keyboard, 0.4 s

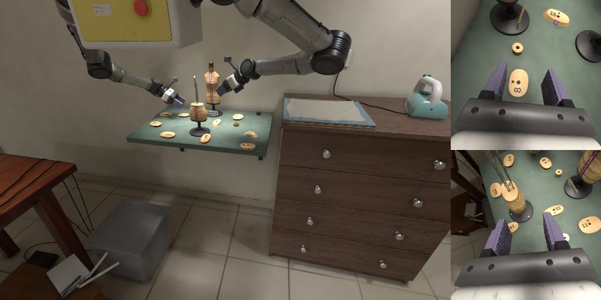R -20 293 1037, -71 59 39, 48 0 88, 53. L -276 434 1280, 81 58 -9, -11 -1 -99, 58. Base. Camera 1340, -1 51 86, 100 3 0

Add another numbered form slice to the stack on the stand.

R> d1 L> a1 f9 w5
